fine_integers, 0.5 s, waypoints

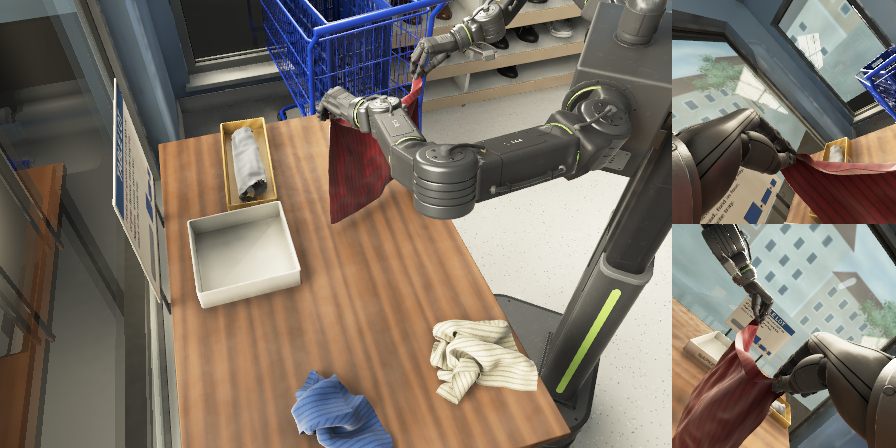R 473 -62 1161, 41 34 -85, 64 56 53, 0, tips 10 32 106, 15 41 105, 3 41 107, -11 38 102, -23 39 92. L 598 158 1161, 53 -22 -82, -76 31 -57, 0, tips 12 -34 104, 17 -40 105, 2 -39 106, -11 -38 103, -24 -40 92. Base. Camera 128 1064 1906, 31 -60 -74, -90 -43 -3
47312,-6173,116051,11631,25581,7331,0,1004,3183,10601,1516,4126,10497,283,4064,10666,-1057,3783,10180,-2275,3934,9177,59829,15804,116084,-15175,22515,-7167,0,1242,-3442,10424,1733,-4048,10493,188,-3901,10611,-1054,-3808,10251,-2350,-3987,9190,0,0,0

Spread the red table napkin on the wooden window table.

47202,-4189,115501,10536,26473,7329,0,1484,5824,9590,1654,2889,10010,401,3281,10256,-1053,3767,10171,-2267,3930,9177,66163,16040,115552,-15913,21785,-6966,0,1505,-5235,9640,1646,-3113,10046,364,-3241,10241,-1052,-3845,10212,-2333,-4028,9193,-6,-2,-4
